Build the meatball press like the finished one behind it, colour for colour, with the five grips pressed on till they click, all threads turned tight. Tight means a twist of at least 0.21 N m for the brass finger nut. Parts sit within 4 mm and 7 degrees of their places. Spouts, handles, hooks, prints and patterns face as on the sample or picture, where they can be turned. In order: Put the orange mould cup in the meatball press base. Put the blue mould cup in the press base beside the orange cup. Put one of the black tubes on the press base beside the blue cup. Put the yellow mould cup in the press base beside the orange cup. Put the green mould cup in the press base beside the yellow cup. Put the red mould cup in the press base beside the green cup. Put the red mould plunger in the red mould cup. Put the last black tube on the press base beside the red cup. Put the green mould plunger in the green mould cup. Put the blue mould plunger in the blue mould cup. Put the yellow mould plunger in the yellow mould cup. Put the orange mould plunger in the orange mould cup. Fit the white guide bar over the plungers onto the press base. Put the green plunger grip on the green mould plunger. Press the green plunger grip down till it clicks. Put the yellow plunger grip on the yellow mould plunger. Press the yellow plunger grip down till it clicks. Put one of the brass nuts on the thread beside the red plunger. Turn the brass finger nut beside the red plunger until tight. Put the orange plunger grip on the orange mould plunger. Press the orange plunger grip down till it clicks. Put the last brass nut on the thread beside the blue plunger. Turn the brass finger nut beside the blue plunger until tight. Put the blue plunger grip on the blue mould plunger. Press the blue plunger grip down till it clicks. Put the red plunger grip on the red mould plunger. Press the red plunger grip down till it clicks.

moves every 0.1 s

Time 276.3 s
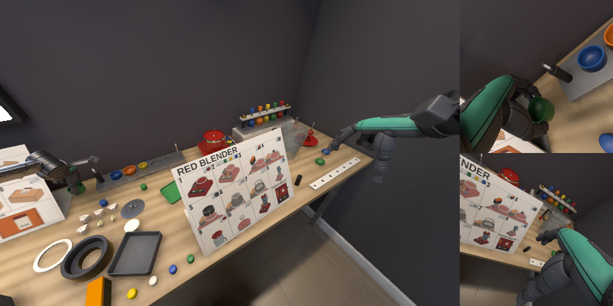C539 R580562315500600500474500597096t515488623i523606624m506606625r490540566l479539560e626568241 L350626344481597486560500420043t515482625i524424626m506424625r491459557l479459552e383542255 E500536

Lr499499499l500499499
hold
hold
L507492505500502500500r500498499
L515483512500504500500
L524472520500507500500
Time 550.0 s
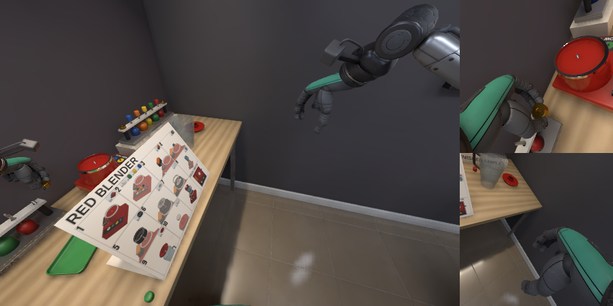C539 R561551344500600500474500597063t515507625i524585625m506585625r490540566l478539559e622539266 L350602328500600500563500422023t516474624i524437625m506436625r490457556l478459551e382565226 E500536

L474509489500480500500
L475510489500480500500
L476509489500481500500
L478508490500483501500
L482506492499486501500
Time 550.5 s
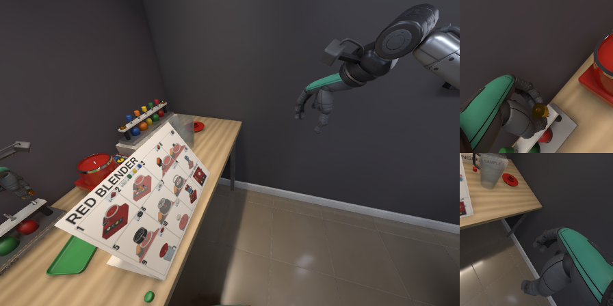C539 R561551344500600500474500597063t515507625i524585625m506585625r490540566l478539559e622539266 L337606323500600500584500446023t516474624i524437625m506436625r490457556l478459551e382567227 E500536

L488504495499491500500
L494501497500495500500
hold
hold
L500500500
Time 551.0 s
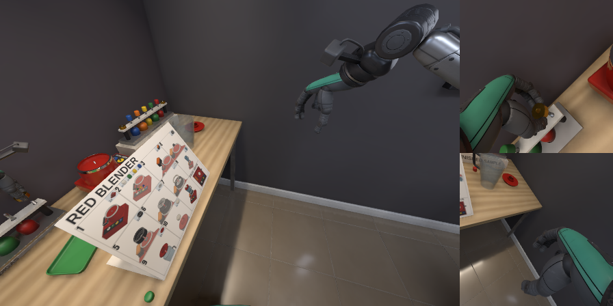C539 R561551344500600500474500597063t515507625i524585625m506585625r490540566l478539559e622539266 L335607322500600500588500452023t516474624i524437625m506436625r490457556l478459551e382566228 E500536

hold
L500503501
L501508503
L502512503
L501512502
